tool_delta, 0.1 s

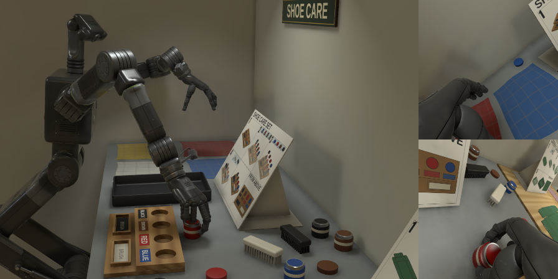R -40 572 1243, -1 100 0, 75 0 -67, 43, tips 15 19 124, 24 73 126, 6 82 125, -10 40 66, -21 39 60. L -39 369 1901, 0 100 0, -99 0 -15, 96, tips 15 12 123, 21 -106 124, 4 -106 125, -13 -107 122, -28 -104 102. Base. Camera 602, 0 25 97, 100 0 0

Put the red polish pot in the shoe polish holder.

R500500500500500500479t503533489i498484495m500484496r500500497l501500497 L500500500500500500500
